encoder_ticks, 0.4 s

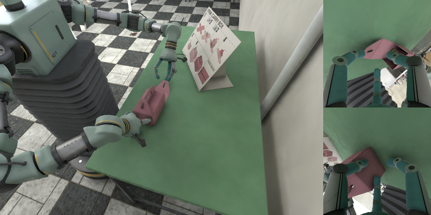R joints 53 61 -65 106 -99 63 0, 480 -209 841, 17 64 -75, -93 -14 -33, 51, tips 0 -33 146, 30 17 147, -28 17 146. L joints 65 29 -63 70 -107 97 -40, 557 82 860, -17 -62 -76, 74 -59 32, 55, tips 0 33 146, 34 -21 147, -29 -16 146. Torso joints 333. Base. Camera 657 -609 1438, -12 64 -76, 99 12 -6
2655,2739,1304,3251,920,2761,2052,51,0,-33,146,30,17,147,-28,17,146,2792,2374,1327,2847,832,3153,1590,55,0,33,146,34,-21,147,-29,-16,146,333,0,0,2048

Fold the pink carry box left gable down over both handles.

2656,2734,1302,3250,919,2763,2051,55,0,-38,147,30,17,146,-31,17,147,2801,2366,1333,2870,835,3155,1620,44,0,33,146,20,-10,144,-29,-16,147,333,0,0,2048
